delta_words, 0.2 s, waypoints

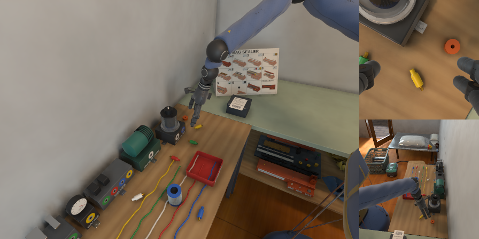R 44 625 782, -28 96 7, 7 -5 100, 109, tips 0 -68 177, 15 64 178, -15 63 178. Camera 725, -3 64 76, 100 5 0

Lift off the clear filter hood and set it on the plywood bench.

R right 1 up 20 near 31 tipaway 1 cw 4 tipleft 8 close 1t500501500i500501500m500501500
